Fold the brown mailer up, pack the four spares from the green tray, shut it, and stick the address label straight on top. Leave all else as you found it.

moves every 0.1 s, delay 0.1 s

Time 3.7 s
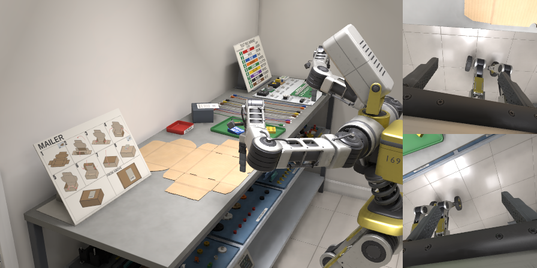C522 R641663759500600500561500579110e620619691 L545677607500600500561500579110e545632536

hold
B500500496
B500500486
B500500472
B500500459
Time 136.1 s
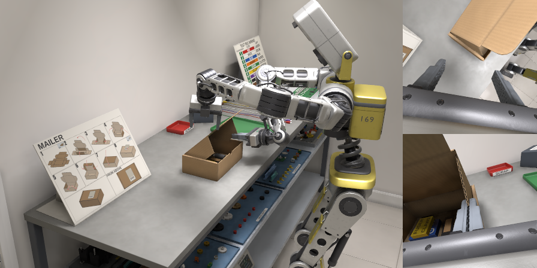C522 R534685695414516548549502587002e570625719 L503647637497596529598508484086e551599566

L507491545481520505500e485476562
L511506552485516502500e487488562
L516521550488512500500e489498557
L520530544491509500500e492504548
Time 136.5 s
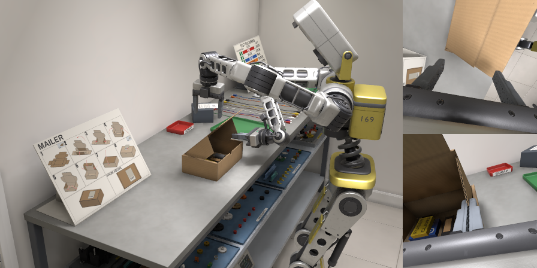C522 R534685695414517548549502587002e570625719 L508648658498600505590504457089e545592593

L521530525494505499500
L519524503
L514523493500500499500
L510527494500500499495
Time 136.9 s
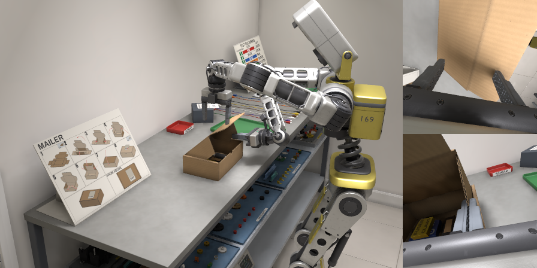C522 R534685695414515548549503587002e570626719 L515658664499600500588501453089e544594599

L505528497500500498500
L500526499500499498486e496509502
L497524500502499503500
L495518502505500510481
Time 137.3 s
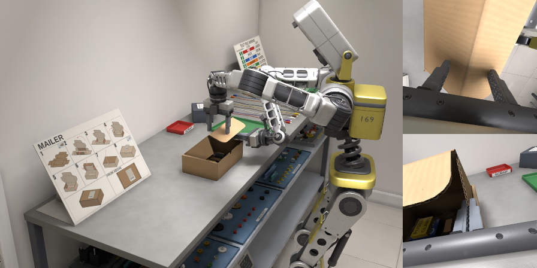C522 R534685695414515549550502587002e570626718 L516669663500600500588500453070e542598598

L494514502508500516500
L493513502511500520490
L489517504513500523489
L487521505513500524500
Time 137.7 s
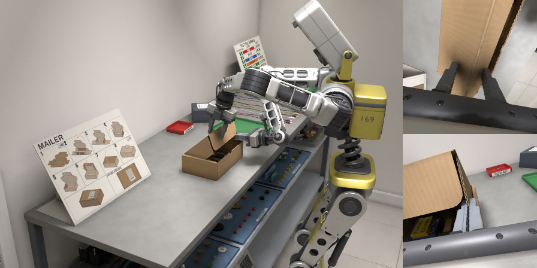C522 R534685695414516549550502587002e570626718 L513673665469594515583534456042e544596590

L491518504509500515500
L497513502503500504500e499502502
hold
L501507499500500498497
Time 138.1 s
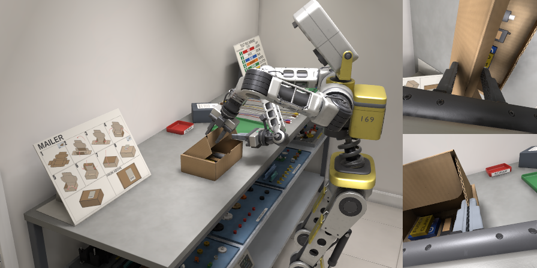C522 R534685695414516549550501587002e570626719 L510676666455586523576550459042e544596590

hold
L501507498
R500498499499499501516
hold
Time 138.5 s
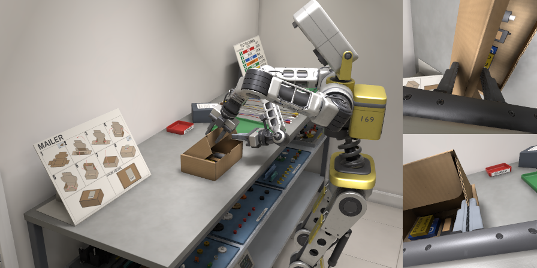C522 R534685695414517549550502587004e570626719 L510676666455586524576551459042e544596590

L501507498499499498500
hold
R501502500
R512502492e497485471
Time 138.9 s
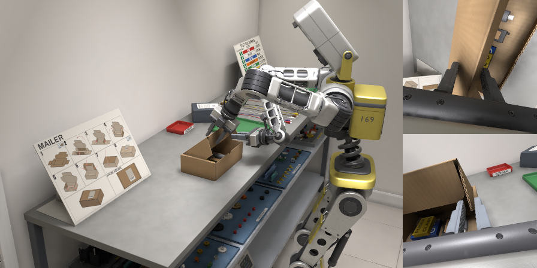C522 R534684695414516548549503587018e570625719 L511677666456587523576550459041e544596590

R526501486501499500500e497475446
R524496510506497498500
R514493544511494494503e503484533
R505492556513493492500e510495571 L500506499502500504500e498507494
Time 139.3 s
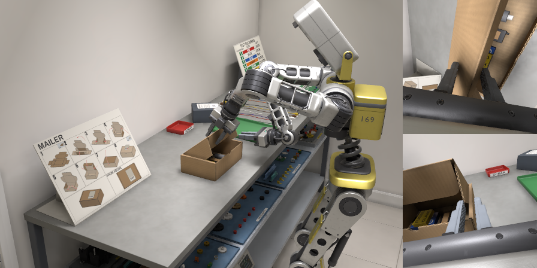C522 R543683700412516545544493589020e570616713 L511677666456587523577549459041e544596590

R504494549513493492500e521509588 L501509499505500509500e495518488
R504495544512493493500e534515591 L502511498507499512500e494522488
R502494545513492494500e549512587 L502511498507499512500e495518492
R500494546514491494500e562506579 L503511498506500510500
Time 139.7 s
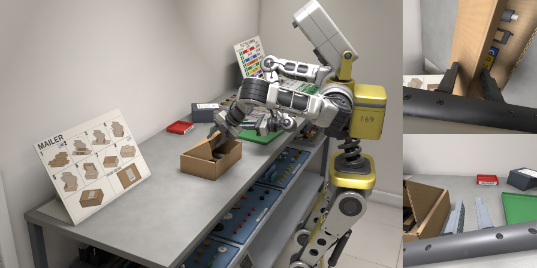C522 R544680721409518538532471590021e584620752 L512680665442576530567565464041e542603586

R499494546515491493500e573503568 L503511498506500509500
R497493547516491492500e581499556 L503512498505500508500
R496493549517490491500e587498543 L502512498505500508500
R495494553519488490503e588498529 L505508497501500500500
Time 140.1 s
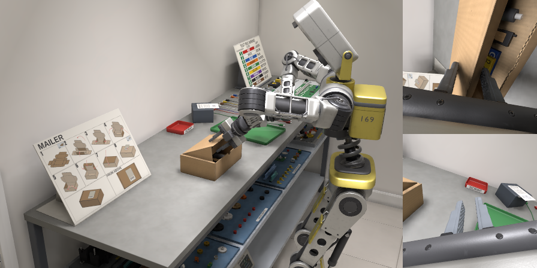C522 R543677742407521529514447584021e619621777 L513685665432564535557576469041e540611585

R493495558521487489500e587505517 L510502493492499486500e503487497
R493496561522486488500e576513506 L513497491487499476500e505484495
R493498562522486487500e557515499 L513497493485500471500e502496495
R493499561522487487503e534510497 L512501494486500471505e498506502
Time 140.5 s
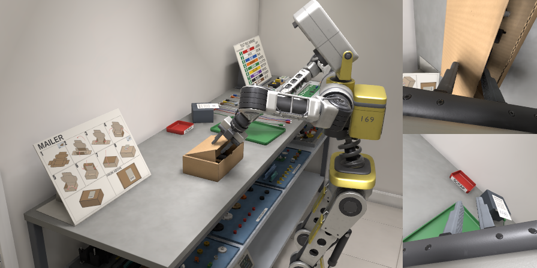C522 R540675768406530518487422562024e651625781 L517684662454586523576551460041e541608583

R493501560522487488500e514503498 L511509495487500474500
R494500551519488490500e503500500 L509512496489500479500
R497499527510493495500e499500500 L506510498494500487500
R499499506e500502500
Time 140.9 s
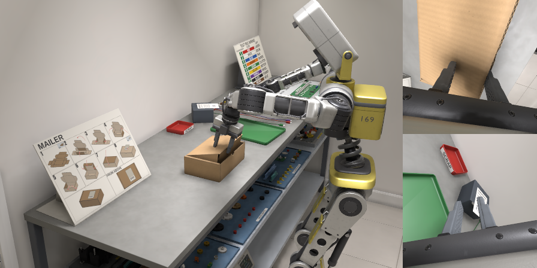C522 R538675789408538512469413537027e654625781 L521686661480598510586522455051e540609587

R499501499501500499500e501505500 Le498503502
Re501504500
L501505498498500498505
hold
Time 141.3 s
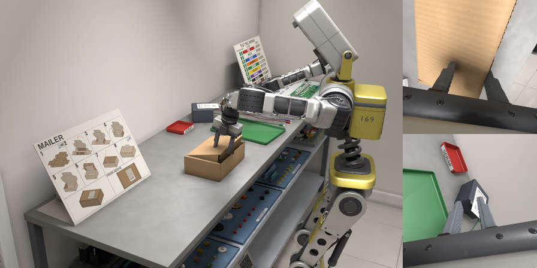C522 R538675789409539512467413536027e655627780 L521686661481598510586521455051e540610587

Re502505500 Le498502502
hold
hold
Re501503499
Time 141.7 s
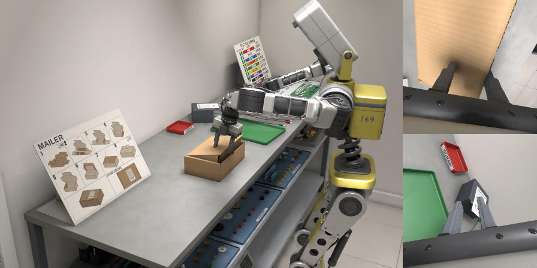C522 R538675789409539512467413536027e655628780 L521686661481598510586521455051e540610587

hold
R500501500e502505499 Le498503502
Re502504498
hold
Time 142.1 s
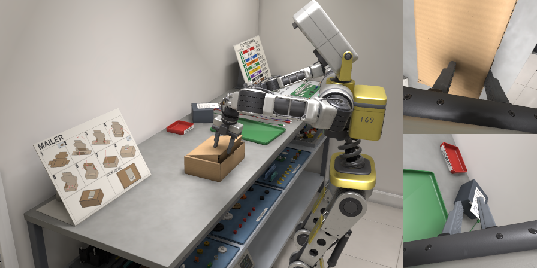C522 R538675789409539512467413536027e656630780 L521686661481598510586521455051e540610587

hold
Re502505499 Le498502502
hold
hold
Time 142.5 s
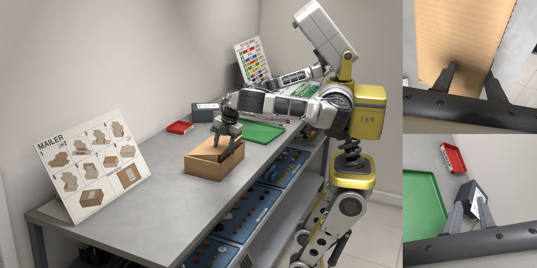C522 R538675789409539512467413536027e656631780 L521686661481598510586521455051e540610587

Re502506499 Le499501502
hold
Re502508498
hold
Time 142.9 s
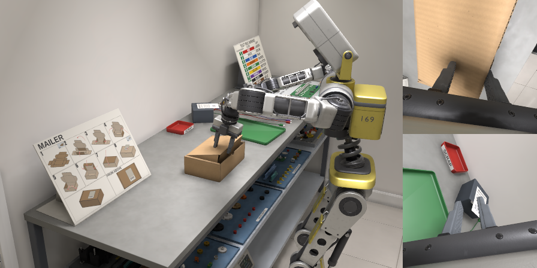C522 R538675789409539512467413536027e657632780 L521686661481598510586521455051e540610587

Re502506499
R499499501
Re501507499
Re503510498
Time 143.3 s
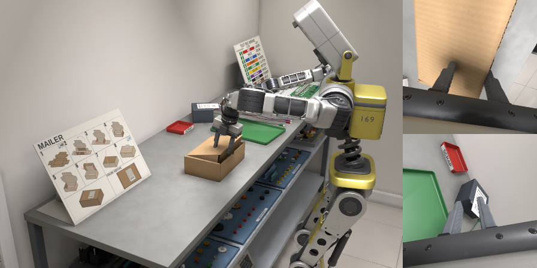C522 R538675789409539512468412536027e658636779 L521686661481598510586521455051e540610587

Re504513497
R499501502e501510498 L501505498498500498510
R498502511504497498500e496499501 L502508498497500496500
R497500522508495495500e492491503 L502510498496500494500
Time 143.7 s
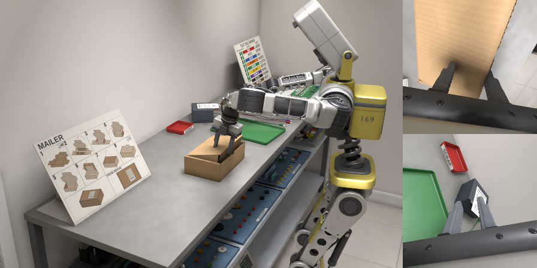C522 R537676791409540511466412533027e658639779 L521687661483598509587519454061e539611588

R497500528510495495500 L501509499497500494500
R498501527510494495500 L501508499497500494500
R497501529511493494503 L501509499497500495503
R495501537514491492500 L501509499497500496500
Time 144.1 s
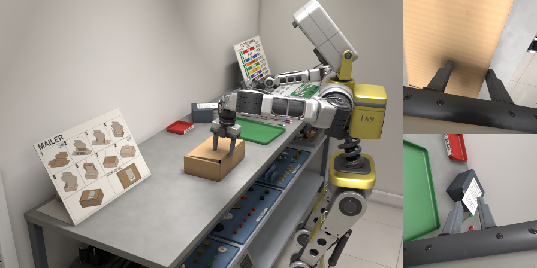C522 R536676803412546510456412516030e653638779 L522690660491599505588510453064e539613590

R495502544516490491500 L500509499
R496502536513492493500 L500507499499500499500
R498501517507496497500 L500505499
L494497500499500499485
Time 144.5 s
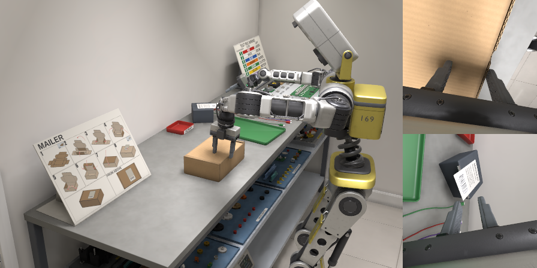C522 R534676817415552509447415495030e645645779 L522692660493600504588508453063e538614591

L481483502
L466475504500500500474
L458479505500500500500e499496516
L453487506500500500476
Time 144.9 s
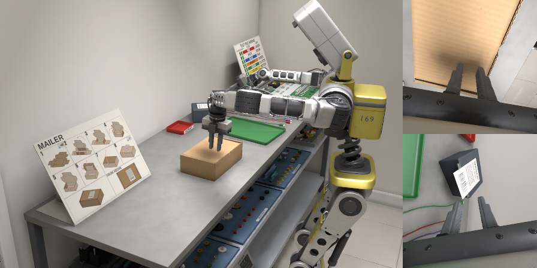C522 R534676817415552510447415495030e645645779 L509684662495600503588506453024e538612595

L451492507499500500500
L461496505
L481499502500499500500
L495500500
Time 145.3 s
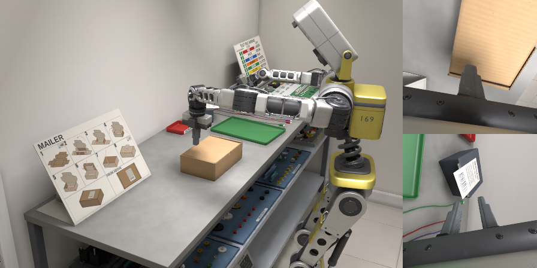C522 R534676818415552510447415495030e645645779 L493681664496600502588505453000e538615604

L499500499500500501500
hold
R496508500
R486522499 L500500500
